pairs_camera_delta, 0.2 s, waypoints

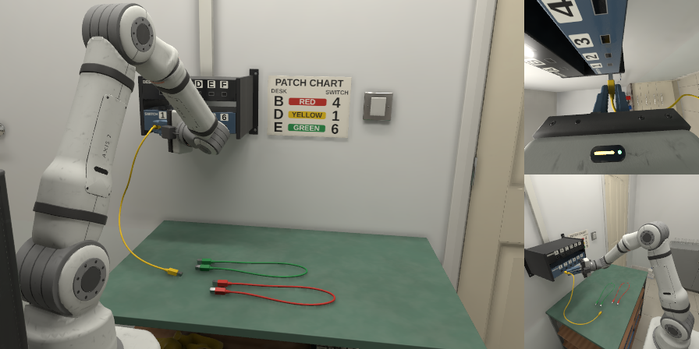R -285 -131 1221, -73 -18 66, -1 97 25, 12. Base. Camera 1380, 1 -97 -25

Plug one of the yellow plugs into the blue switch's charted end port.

position x=-1 y=+0 z=+2 rotation rx=-0.1 ry=+0.1 rz=+0.1 grip=-12
